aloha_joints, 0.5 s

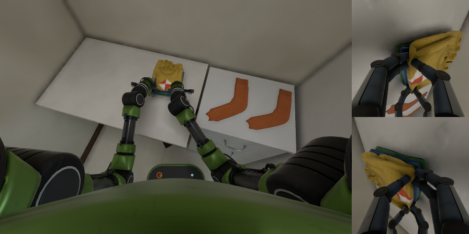R joints -33 0 102 -46 -41 -130, 582 0 844, 55 6 -84, -84 -1 -55, 4, tips 0 -8 146, 12 16 146, -12 9 149. L joints -6 -4 107 25 -33 157, 599 122 845, 50 -21 -84, 80 -26 54, 2, tips 0 9 144, 12 -10 145, -12 -10 145. Torso joints 590. Base. Camera 92 0 1572, 40 0 -91, 0 -100 0
[-0.098, -0.077, 1.875, 0.441, -0.584, 2.732, 0.01, 0.000, 0.009, 0.144, 0.012, -0.010, 0.145, -0.012, -0.010, 0.145, -0.575, 0.000, 1.786, -0.803, -0.722, -2.271, 0.03, 0.000, -0.008, 0.146, 0.012, 0.016, 0.146, -0.012, 0.009, 0.149, 0.590, 0.000, 0.000, 0.000]

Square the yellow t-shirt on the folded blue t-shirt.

[-0.099, -0.113, 1.924, 0.430, -0.596, 2.743, 0.00, 0.000, 0.002, 0.141, 0.012, -0.005, 0.144, -0.012, -0.005, 0.144, -0.595, -0.024, 1.825, -0.811, -0.746, -2.267, 0.00, 0.000, 0.004, 0.141, 0.012, 0.011, 0.144, -0.012, -0.004, 0.143, 0.590, 0.000, 0.000, 0.000]
